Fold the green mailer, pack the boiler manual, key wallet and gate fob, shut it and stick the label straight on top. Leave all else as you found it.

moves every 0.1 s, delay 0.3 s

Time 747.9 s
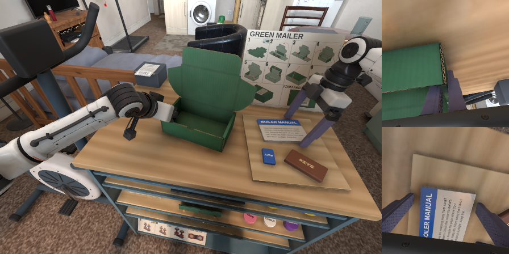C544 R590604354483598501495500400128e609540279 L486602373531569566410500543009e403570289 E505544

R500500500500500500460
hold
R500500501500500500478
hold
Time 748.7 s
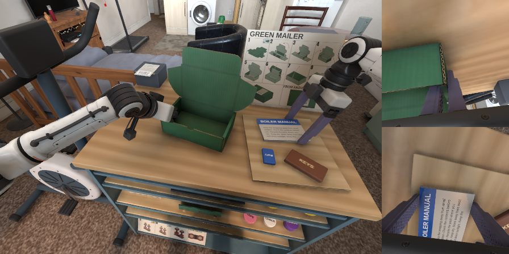C544 R590603354483598500495500400104e609540279 L486602373531569566410500543009e403570289 E505544

R500476500
R499489501
hold
R500500500
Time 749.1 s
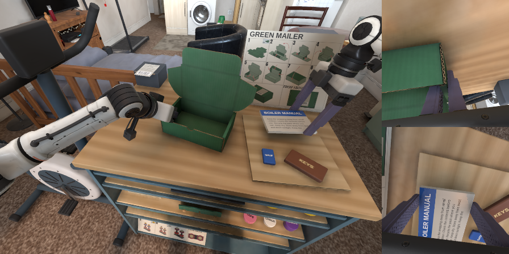C544 R590592354483598501495500400104e608534280 L486602373531569566410500543009e403571289 E505544

hold
hold
hold
hold
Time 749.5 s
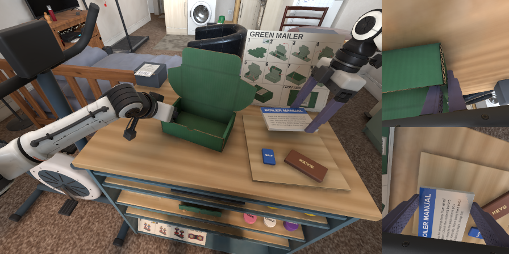C544 R590591354483598500495500400104e608534280 L486602373531569566410500543009e403571289 E505544

R500499499
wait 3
R500490500
R498481498500501500500
R487479488500504500500
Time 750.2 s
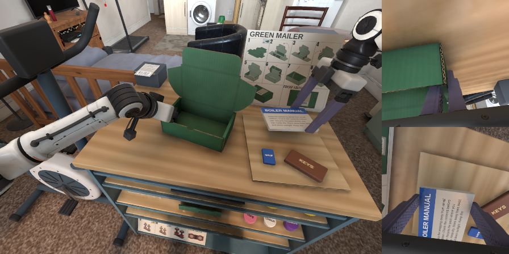C544 R590591354483598500495500400104e609534279 L486602373531569566410500543009e403571289 E505544

R475484478500507500500
R466491471500509501500e519498483
R462497467499510501500e517500483
R461499465498511501500e513500486
